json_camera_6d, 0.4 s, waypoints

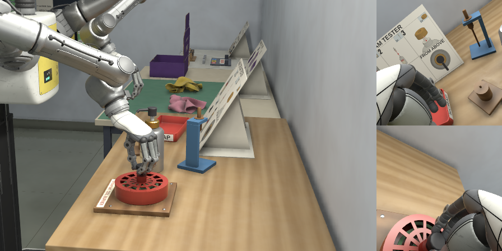R -123 105 1320, -3 96 28, 85 18 -50, 22, tips 15 31 134, 25 70 135, 6 69 135, -11 66 131. L -215 -106 1745, -3 96 29, -100 -4 3, 33, tips 15 -26 134, 25 -75 135, 6 -75 135, -11 -76 132. Base. Camera 577, 3 -96 -29
{"right": {"position": [-0.123, 0.105, 1.320], "rotation": [0.529, -0.225, 0.818, 0.848, 0.176, -0.500], "gripper": 0.022, "thumb": [0.015, 0.031, 0.134], "index": [0.025, 0.070, 0.135], "middle": [0.006, 0.069, 0.135], "ring": [-0.011, 0.066, 0.131]}, "left": {"position": [-0.215, -0.106, 1.745], "rotation": [-0.043, 0.285, -0.957, -0.999, -0.038, 0.033], "gripper": 0.033, "thumb": [0.015, -0.026, 0.134], "index": [0.025, -0.075, 0.135], "middle": [0.006, -0.075, 0.135], "ring": [-0.011, -0.076, 0.132]}, "base": [0.000, 0.000, 0.000]}

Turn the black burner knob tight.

{"right": {"position": [-0.122, 0.105, 1.321], "rotation": [0.929, -0.079, 0.360, 0.368, 0.281, -0.886], "gripper": 0.007, "thumb": [0.017, 0.056, 0.126], "index": [0.024, 0.057, 0.131], "middle": [0.007, 0.063, 0.133], "ring": [-0.011, 0.065, 0.131]}, "left": {"position": [-0.215, -0.106, 1.745], "rotation": [-0.043, 0.285, -0.958, -0.999, -0.038, 0.034], "gripper": 0.033, "thumb": [0.015, -0.026, 0.134], "index": [0.025, -0.076, 0.135], "middle": [0.006, -0.075, 0.135], "ring": [-0.011, -0.075, 0.132]}, "base": [0.000, 0.000, 0.000]}
